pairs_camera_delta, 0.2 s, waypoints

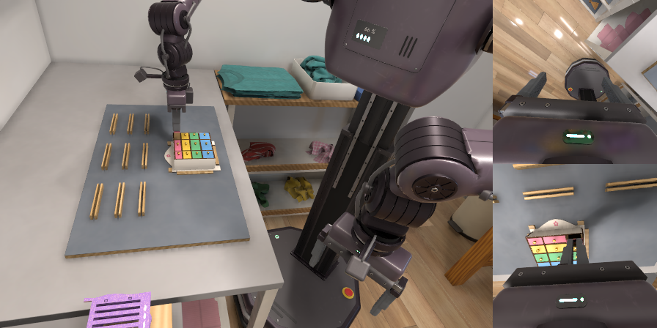R -202 -112 864, -13 78 61, -22 -63 75, 6. L 170 204 517, -13 77 62, -73 -50 47, 110. Base. Camera 564, 14 -78 -62

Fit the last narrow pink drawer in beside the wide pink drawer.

R: position x=-1 y=+13 z=+10 rotation rx=-0.1 ry=-0.1 rz=+0.0 grip=-6 | L: position x=+1 y=-1 z=+0 rotation rx=+0.0 ry=-0.1 rz=+0.1 | base forward=+0 left=+0 turn_left=+0.0
